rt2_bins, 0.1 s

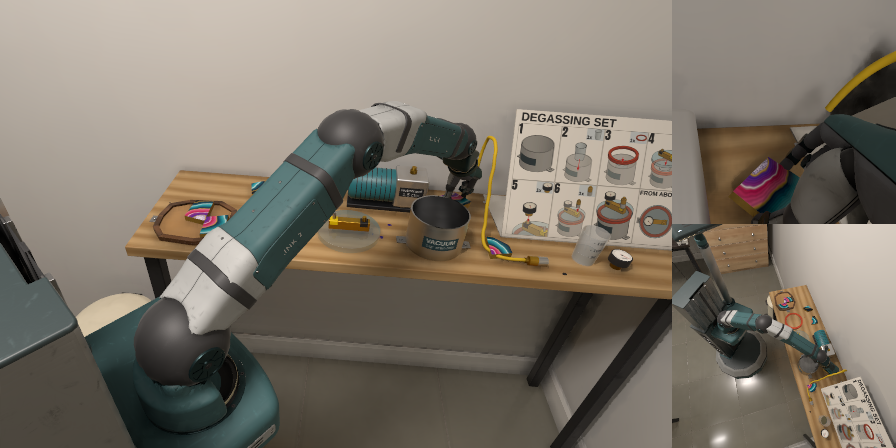R 813 14 42, 3 13 -99, 98 -19 0, 33, tips 15 13 125, 15 78 125, 6 44 64. Camera -74 -358 610, 61 53 -59, 69 -73 6

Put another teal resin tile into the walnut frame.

0 126 129 142 128 128 128 206 128 128 128 128 128 128 128 129 127
